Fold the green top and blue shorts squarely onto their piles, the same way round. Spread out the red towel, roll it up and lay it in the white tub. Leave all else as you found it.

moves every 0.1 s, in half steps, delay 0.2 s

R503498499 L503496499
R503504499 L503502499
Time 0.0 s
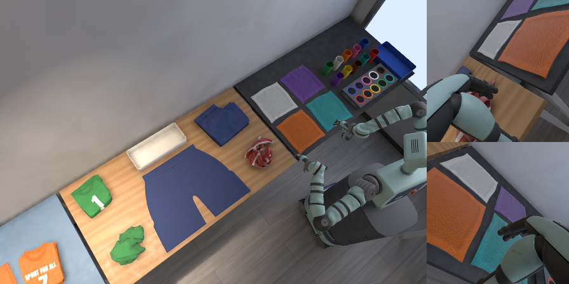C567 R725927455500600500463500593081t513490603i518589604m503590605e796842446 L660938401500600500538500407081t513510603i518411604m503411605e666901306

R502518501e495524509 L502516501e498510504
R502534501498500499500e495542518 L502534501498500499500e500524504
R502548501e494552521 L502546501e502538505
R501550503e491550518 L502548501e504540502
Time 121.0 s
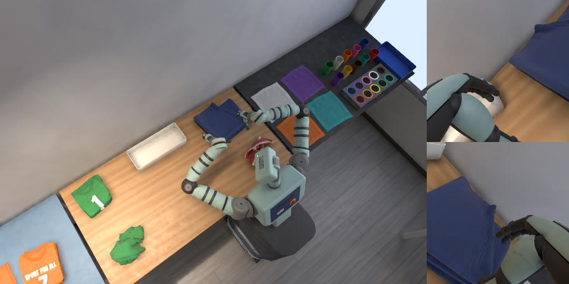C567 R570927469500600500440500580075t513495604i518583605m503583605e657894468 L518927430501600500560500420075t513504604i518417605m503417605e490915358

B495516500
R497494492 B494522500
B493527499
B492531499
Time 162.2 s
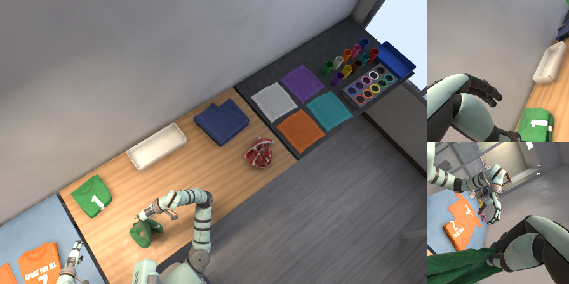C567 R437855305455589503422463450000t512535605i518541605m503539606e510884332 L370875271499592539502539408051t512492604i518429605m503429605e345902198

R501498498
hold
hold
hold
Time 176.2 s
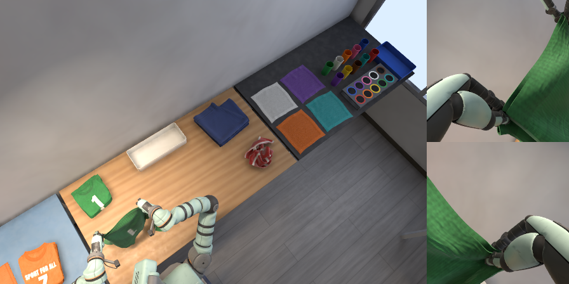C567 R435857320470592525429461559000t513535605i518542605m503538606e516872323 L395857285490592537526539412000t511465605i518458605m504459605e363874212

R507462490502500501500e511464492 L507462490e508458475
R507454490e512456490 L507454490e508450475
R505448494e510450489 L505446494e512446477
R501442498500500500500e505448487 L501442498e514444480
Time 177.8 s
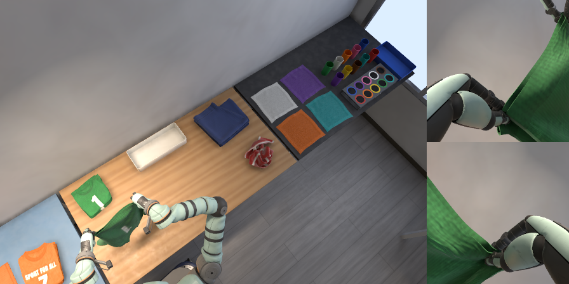C567 R436822319470592526429460558000t513535605i518542605m503538606e523835313 L396821283488592538525540412000t511465605i518458605m504459605e372835198

R498460499e499462493 L498460499498500499500e509460496
R498462499e498464495 L498464499e508462497
R499468502e499466497 L498468499e504466496
R499476502498500499500e503470499 L497476501e501470494
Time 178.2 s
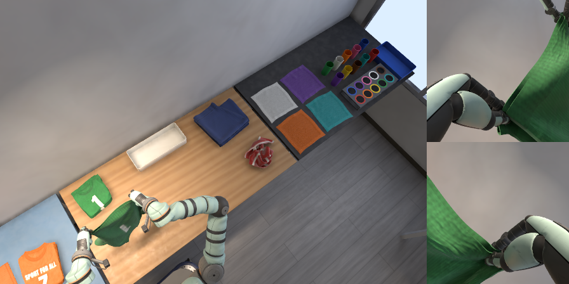C567 R436813319470592526429460558000t513535605i518542605m503538606e524826311 L396813284489592537526539411000t511465605i518458605m504459605e374826196

R498488499
R498496499 L500496500
hold
hold
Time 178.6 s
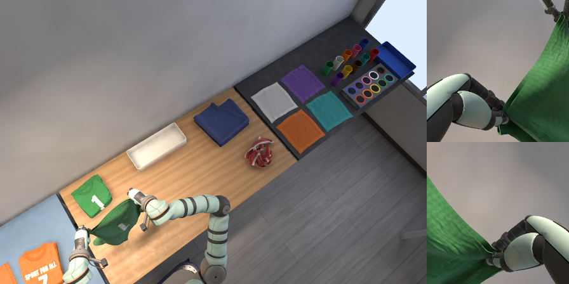C567 R435810320470592525429461559000t513535605i518542605m503538606e524820311 L395810284489592537526539411000t511465605i518458605m504459605e375820195

hold
hold
hold
hold
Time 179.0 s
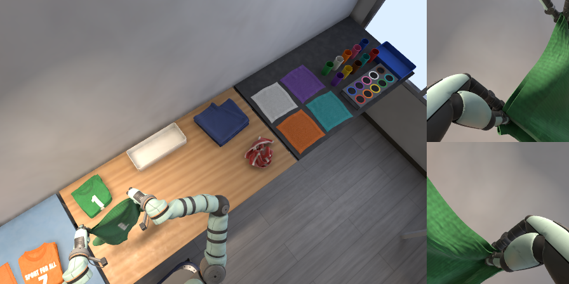C567 R435810320470592525429461559000t513535605i518542605m503538606e524820311 L395810285489592537526539411000t511465605i518458605m504459605e375820195

hold
hold
hold
hold
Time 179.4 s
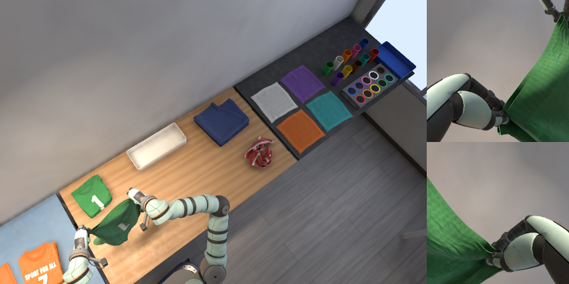C567 R435810320470592525429461559000t513535605i518542605m503538606e524820311 L395810285489592537526539411000t511465605i518458605m504459605e375820195

hold
hold
hold
hold
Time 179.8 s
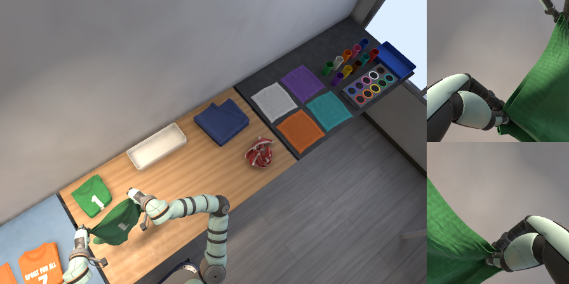C567 R435810320470592525429461559000t513535605i518542605m503538606e524820311 L395810285489592537526539411000t511465605i518458605m504459605e375820195

hold
hold
hold
hold
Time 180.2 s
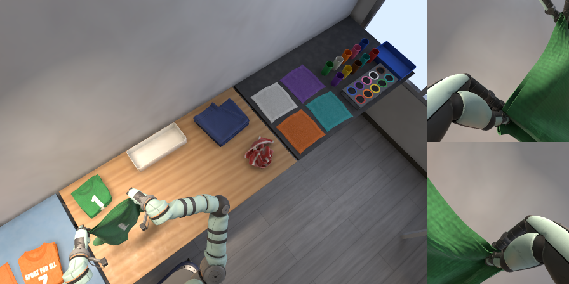C567 R435810320470592525429461559000t513535605i518542605m503538606e524820311 L395810285489592537526539411000t511465605i518458605m504459605e375820195

hold
hold
hold
hold
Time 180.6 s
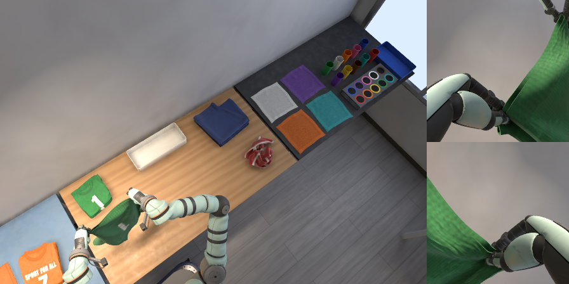C567 R435809320470592525429461559000t513535605i518542605m503538606e524820311 L395809285489592537526539411000t511465605i518458605m504459605e375820195

hold
hold
hold
hold
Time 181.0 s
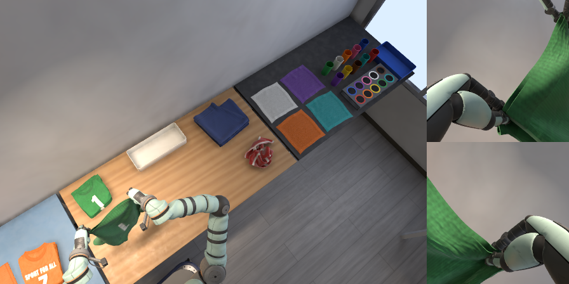C567 R435809320470592525429461559000t513535605i518542605m503538606e524820311 L395809285489592537526539411000t511465605i518458605m504459605e375820195

hold
hold
hold
hold
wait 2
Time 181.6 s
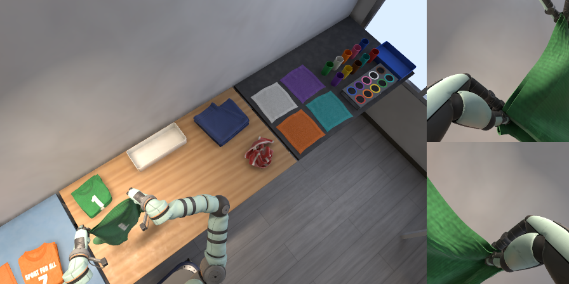C567 R435809320470592525429461559000t513535605i518542605m503538606e524820311 L395809285489592537526539411000t511465605i518458605m504459605e375820195

hold
hold
hold
hold
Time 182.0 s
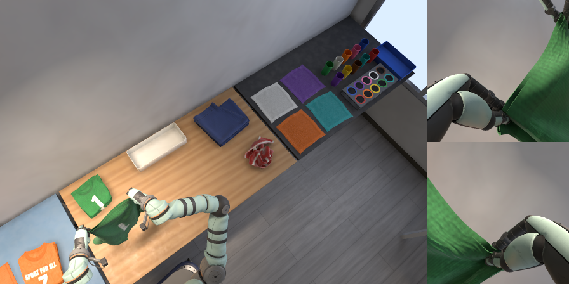C567 R435809320470592525429461559000t513535605i518542605m503538606e524820311 L395809285489592537526539411000t511465605i518458605m504459605e375820195

hold
hold
hold
hold
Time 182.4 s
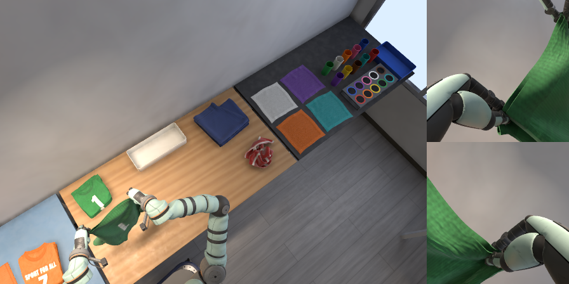C567 R435809320470592525429461559000t513535605i518542605m503538606e524820311 L395809285489592537526539411000t511465605i518458605m504459605e375820195

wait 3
R498496513 L509496505501492498500
R495496529500498500500 L517496515501484498500
R494498535 L520498519500482500500
R494498535 L521498520499482502500
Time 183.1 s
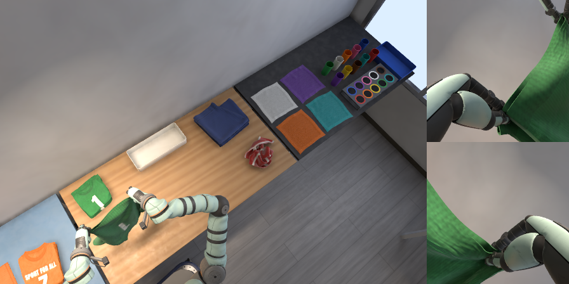C567 R434809322470592525429461558000t513535605i518542605m503538606e524821311 L396809286488592537530539413000t511465605i518458605m504459605e376819196

R493496532502498501500 L520496519500482500500
R493496532 L519496516500482500500
R491496531500498500500 L520496514500484500500
R491496531 L519496516502484501500
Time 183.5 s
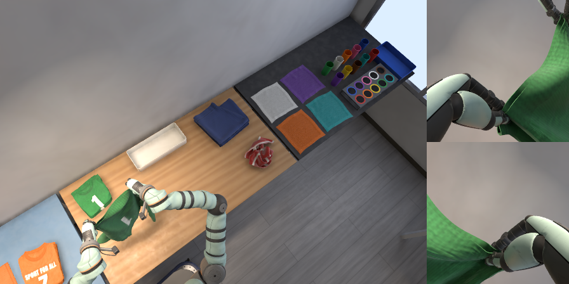C567 R432809331470592524428461557000t513535605i518542605m503538606e521823313 L400809291483592534542538417000t511465605i518458605m504459604e381815200

R493496532502498501500 L519496516502482501500
R493496532 L519496516500482500500
R493496532499498502500 L518496518500482500500
R491496531499498502500 L520496517502482501500
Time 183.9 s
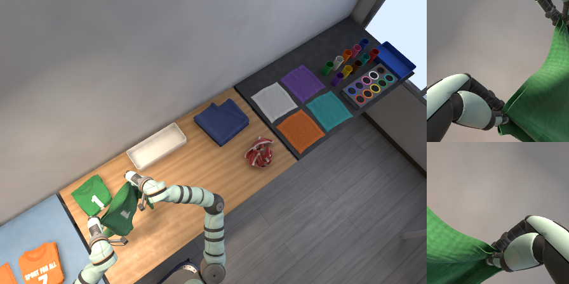C567 R430809339469592524427461556000t513535605i518542605m503538606e518825314 L404809296478592531553538425000t511465605i518459605m504459605e391810207

R491496531502498501500 L519496516502482501500
R492496529 L517498515500484500500
R492496529 L519496516500484500500
R491496531500498500500 L519496516502482501500
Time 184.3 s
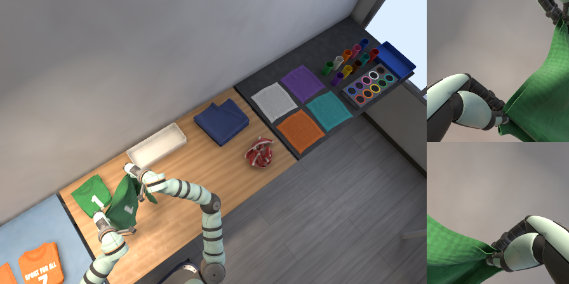C567 R428809347469592523426461555000t513535605i518542605m503538606e514826315 L408809300474592528563538432000t511465605i518459605m504459604e400808212

R491496531 L519496516502482501500
R491496531502498501500 L517496515500482500500
R491496531502498501500 L517496515500482500500
R491498527 L517498515502484501500
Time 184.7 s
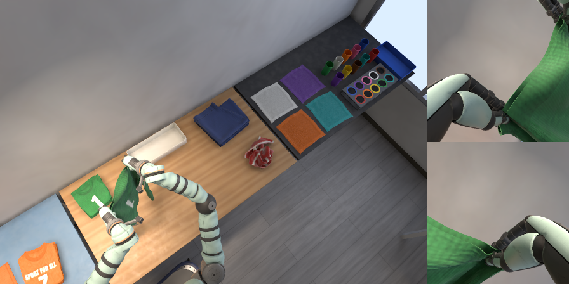C567 R426809354468592522425461554000t513535605i518542605m503538606e510826314 L412809304471592525571538440000t511465605i518459605m504459605e408807217

R495496515 L510496507
hold
hold
hold
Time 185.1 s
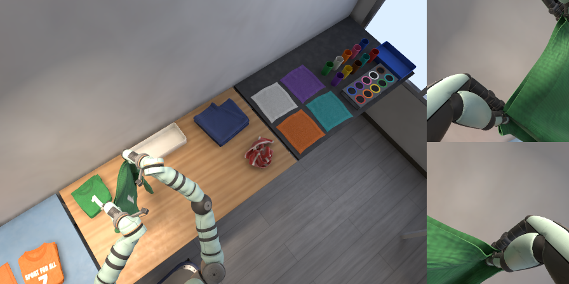C567 R425809360468592522425461553000t513535605i518542605m503538606e505826314 L415809308468592522576539447000t511465605i518459605m504459604e417808222

hold
L502498496500498500500
B500500501
B499497506
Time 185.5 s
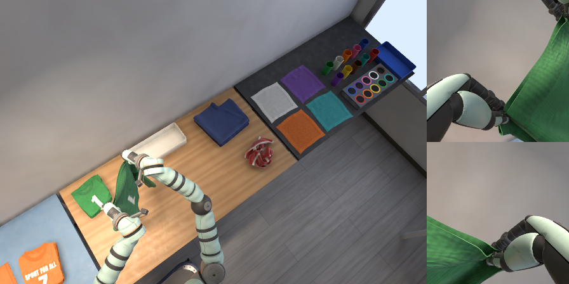C567 R424809360468592523425461553000t513535605i518542605m503538606e505826314 L414809307468592522576539447000t511465605i518459605m504459604e417808222

B497492516
B495487528
L504496496 B493482538
B492477547
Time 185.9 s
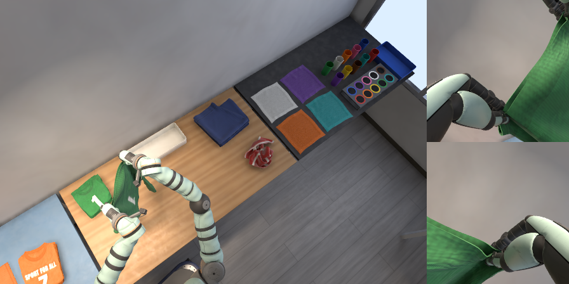C567 R421809358467592522423461550000t513535605i518542605m503538606e504826315 L412809306468592521578539450000t511465605i518459605m504459604e419808222

B491472556
R503498499500498500500 B489469563
B488467568
B488465572
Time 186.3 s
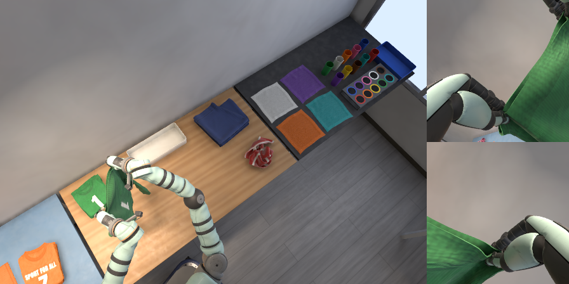C567 R408809351464592516416461538000t513535605i518542605m503538606e498826320 L408809297465592516584539463000t511464605i518459605m504459604e426808216

B488463576
B488462577
B488462577
B489464574
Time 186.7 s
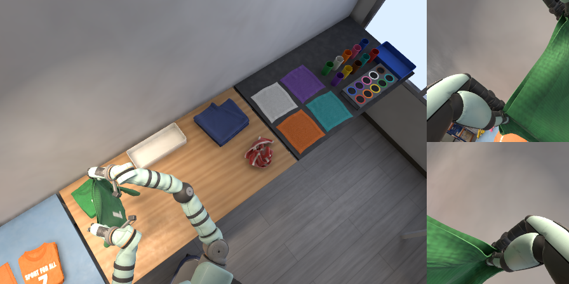C567 R391809337462592507410461517000t513535605i518542605m503538606e486826327 L403809285462592507591539483000t511464605i518459605m504459604e439808209

B489466571
B489468566
B490471559
B491475551
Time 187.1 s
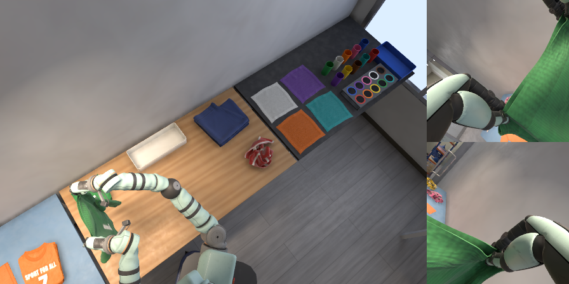C567 R378809320461592498408461497000t513535605i518541605m503538606e472826331 L401809272461592498592539504000t511464605i518459605m504459604e453808206

B493480542
B495484533
B496489522
B498495511
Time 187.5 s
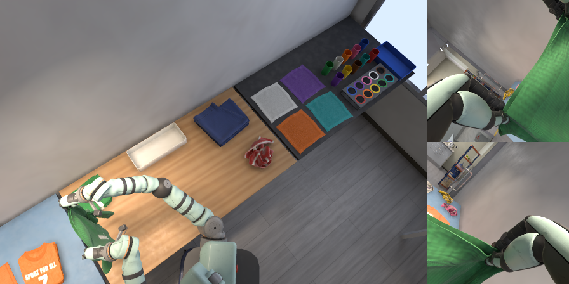C567 R372809307461592493410461483000t513535605i518541605m503538606e462826332 L402809263462592493591539517000t511464605i518459605m504459604e463808205

hold
hold
hold
hold
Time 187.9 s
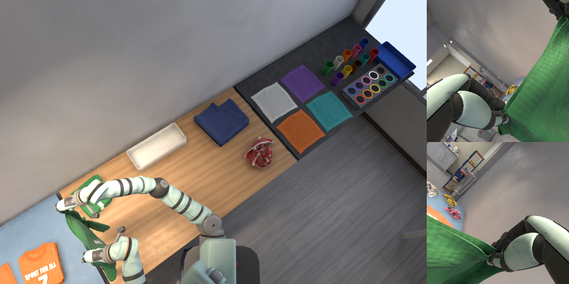C567 R370809304462592492410461480000t513535605i518541605m503538606e459826332 L402809261462592492590539520000t511464605i518459605m504459604e466808205

hold
hold
hold
hold
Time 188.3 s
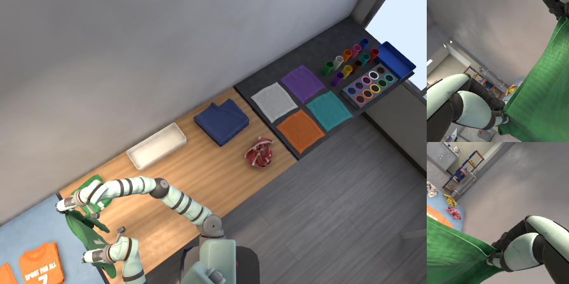C567 R370809304462592492410461480000t513535605i518541605m503538606e459826332 L402809261462592492590539520000t511464605i518459605m504459604e466808205

hold
hold
hold
hold
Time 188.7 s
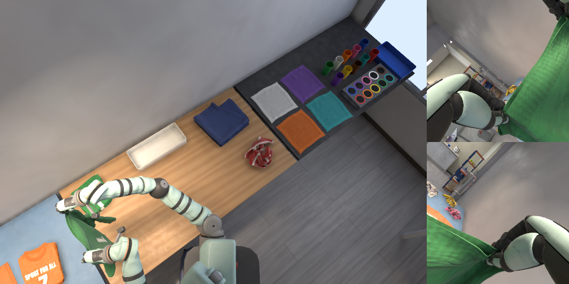C567 R370809304462592492410461480000t513535605i518541605m503538606e459826332 L402809261462592492590539520000t511464605i518459605m504459604e466808205

hold
hold
hold
hold
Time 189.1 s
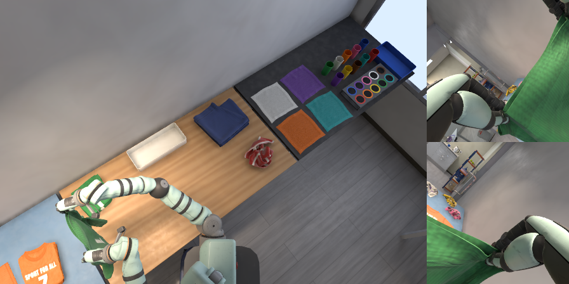C567 R370809304462592492410461480000t513535605i518541605m503538606e459826332 L402809261462592492590539520000t511464605i518459605m504459604e466808205

hold
hold
hold
hold
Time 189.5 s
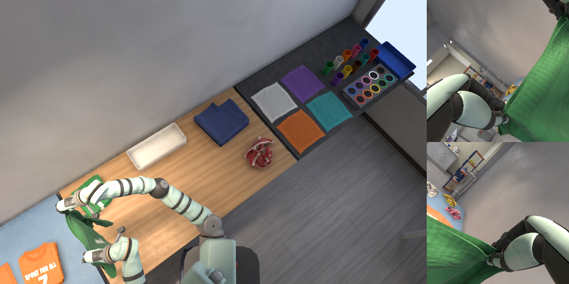C567 R370809304462592492410461480000t513535605i518541605m503538606e459826332 L402809261462592492590539520000t511464605i518459605m504459604e466808205

hold
hold
hold
hold
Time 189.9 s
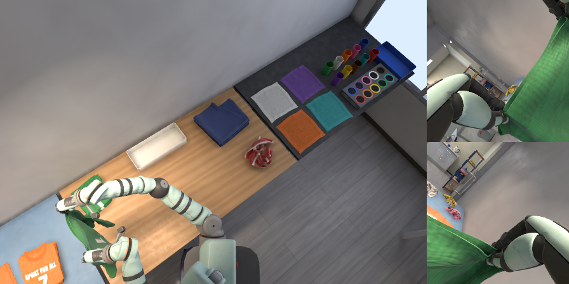C567 R370809304462592492410461480000t513535605i518541605m503538606e459826332 L402809261462592492590539520000t511464605i518459605m504459604e466808205

hold
hold
hold
hold
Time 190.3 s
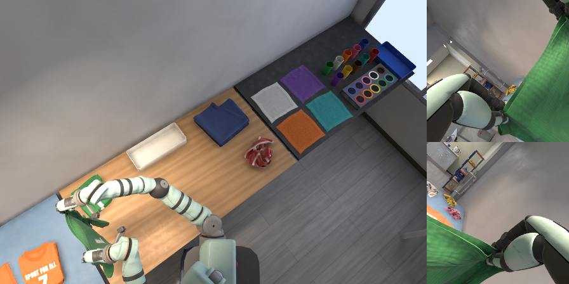C567 R370809304462592492410461480000t513535605i518541605m503538606e459826332 L402809261462592492590539520000t511464605i518459605m504459604e466808205

hold
hold
hold
hold
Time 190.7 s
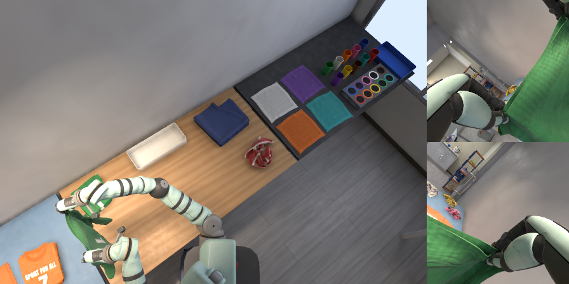C567 R370809304462592492410461480000t513535605i518541605m503538606e459826332 L402809261462592492590539520000t511464605i518459605m504459604e466808205

hold
hold
hold
hold
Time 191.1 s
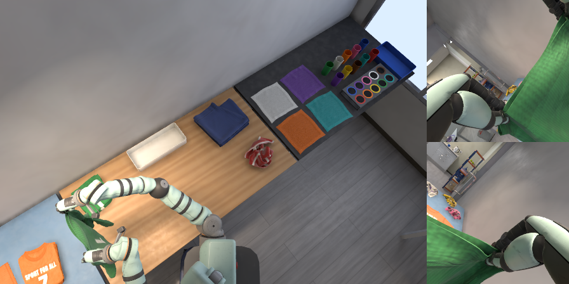C567 R370809304462592492410461480000t513535605i518541605m503538606e459826332 L402809261462592492590539520000t511464605i518459605m504459604e466808205

hold
hold
hold
hold
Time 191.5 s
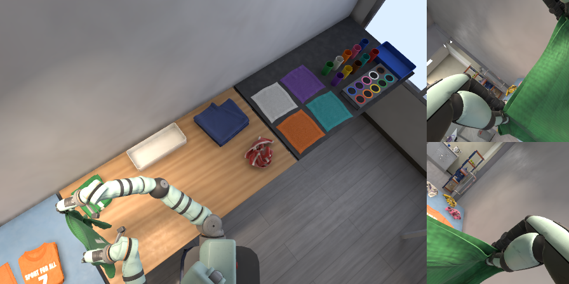C567 R370809304462592492410461480000t513535605i518541605m503538606e459826332 L402809261462592492590539520000t511464605i518459605m504459604e466808205

hold
hold
hold
hold
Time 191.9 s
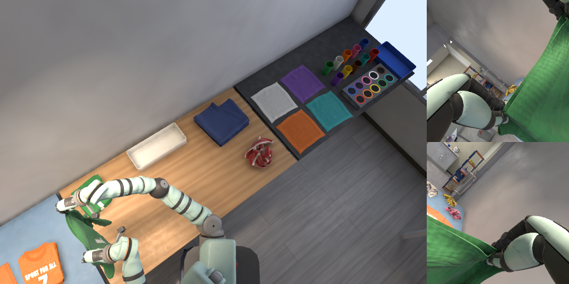C567 R370809304462592492410461480000t513535605i518541605m503538606e459826332 L402809261462592492590539520000t511464605i518459605m504459604e466808205

hold
hold
hold
hold
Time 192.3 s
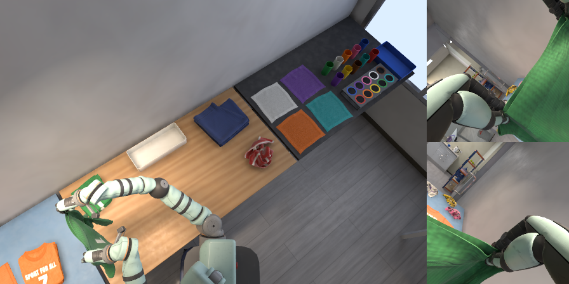C567 R370809304462592492410461480000t513535605i518541605m503538606e459826332 L402809261462592492590539520000t511464605i518459605m504459604e466808205

hold
R502518496 L502518496
R502540496 L503542495500502500500
R502548496 L501550494
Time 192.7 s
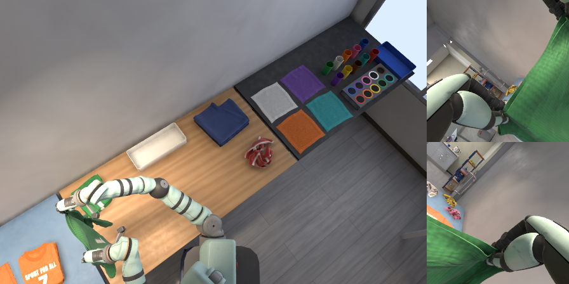C567 R370810304462592492410461480000t513535605i518541605m503538606e459826332 L402810261462592492590539520000t511464605i518459605m504459604e466808205

R501548494 L500548496500502500500
R501546494 L502548496500502500500
R503546495 L503546495500502500500
R503546495 L503548495500502500500
